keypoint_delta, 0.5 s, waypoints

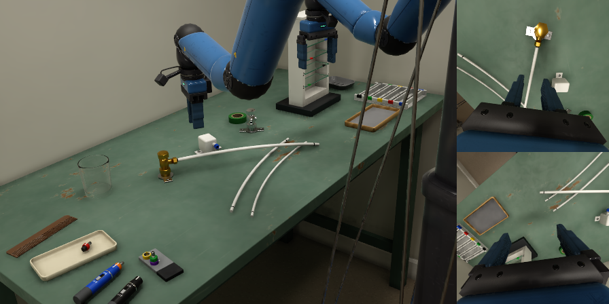R 237 421 1500, 0 100 0, -88 0 -47, 94. L -119 511 1305, -2 100 0, -30 0 95, 36. Base. Camera 1509, -3 42 91, 100 6 0

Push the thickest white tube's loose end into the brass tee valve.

R499500500 L501496502502500499502500499 B500500500
